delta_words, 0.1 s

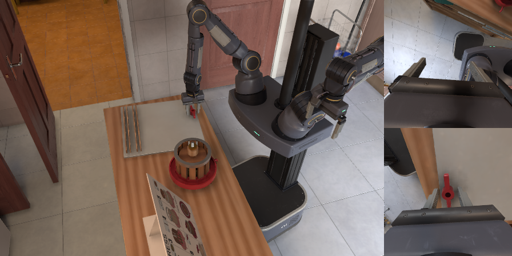R -2 1208 1376, 0 100 0, -97 0 -23, 47. L 446 828 873, -1 100 0, -52 0 86, 110. Base. Camera 1233, 0 69 72, 100 0 0

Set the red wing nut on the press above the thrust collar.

R away 1 tipaway 0 close 40 L right 0 B500500500
